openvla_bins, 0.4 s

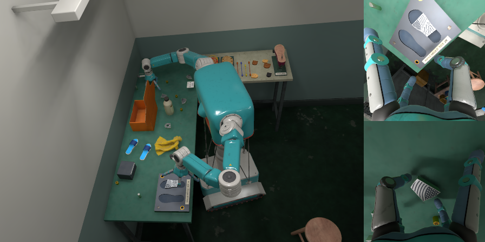R -236 -287 2323, 13 63 77, 70 -61 37, 68, tips 0 -41 123, 95 0 110, 0 40 123, -93 0 111. L -6 315 1581, -3 69 72, 15 -71 68, 56, tips 0 35 123, 96 0 109, 0 -35 123, -93 0 111. Base. Camera 1598, -14 -62 -77

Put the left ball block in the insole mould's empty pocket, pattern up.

128 131 132 128 128 128 72 128 136 128 128 128 128 128 123 128 128 128 128 128 128 128 128 128 128 112 128 128 128 128 128 128 128 128 128 128 128 128 128 128 128
